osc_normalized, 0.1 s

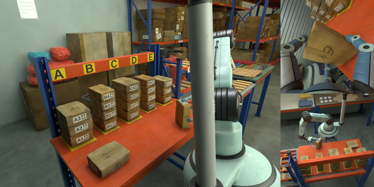R 218 -197 97, 47 86 -21, -10 -19 -98, 111, tips 0 -64 147, 53 31 147, -57 33 147. Base. Camera -238 573 545, 68 -63 -37, -68 -73 -2

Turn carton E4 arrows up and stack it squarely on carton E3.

[0.051, -0.033, 0.075, -0.061, 0.019, 0.087, -0.36, 0.000, 0.000, 0.000, 0.000, 0.000, 0.000, 0.000, 0.000, 0.000, 0.000, 0.000, 0.000]
